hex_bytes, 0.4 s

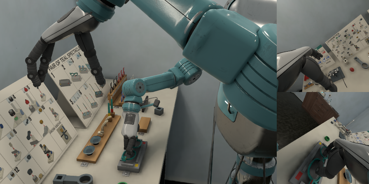R -21 574 780, -1 100 0, -21 0 -98, 12, tips 17 27 107, 18 64 108, 6 45 63. L -130 184 476, 0 100 0, 100 0 -4, 96, tips 15 12 123, 21 -106 124, 4 -106 125. Base. Camera 1361, 0 41 91, 100 -1 0

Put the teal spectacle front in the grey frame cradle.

7F380185181B7C97B7FFF800800800800800800800800800800800800800800800000800800800800800800800800800800800800
